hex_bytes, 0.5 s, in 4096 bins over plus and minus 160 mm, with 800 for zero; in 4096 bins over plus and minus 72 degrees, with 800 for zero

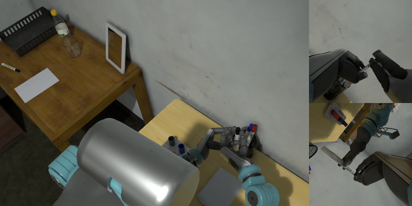R 137 850 519, 35 0 94, -94 0 35, 8, tips 16 35 124, 22 57 126, 4 57 125. L 137 904 529, 99 -4 -11, -10 5 -99, 9, tips 16 -34 124, 22 -58 125, 4 -58 125. Base. Camera 1836, -12 78 62, 99 16 0

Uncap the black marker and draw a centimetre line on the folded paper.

7DC801801800800800FFF8008008008008008008008008007E0800806805800807FFF800800800800800800800800800800800800
